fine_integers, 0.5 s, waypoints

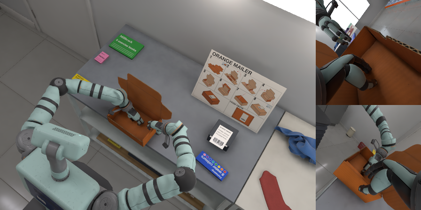R 523 -131 911, 1 18 -98, 4 98 18, 30, tips 12 18 105, 18 60 105, 3 61 105. L 538 -1 834, 5 0 -100, -5 100 -1, 26, tips 12 -21 103, 17 -59 104, 3 -60 105. Base. Camera 16 -489 2300, 40 27 -87, 57 -82 1
52298,-13094,91125,686,31251,2876,3012,1223,1769,10483,1805,6018,10499,317,6064,10497,53804,-120,83439,-820,30885,-63,2622,1220,-2069,10343,1729,-5905,10431,348,-5997,10480,0,0,0

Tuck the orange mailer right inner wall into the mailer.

52303,-13573,89145,671,31250,3269,2980,1243,1727,10437,1822,5965,10521,319,6076,10470,53809,-9,82414,-794,30917,9,2268,1314,-2310,10352,1726,-5748,10519,351,-5943,10489,-4,5,2
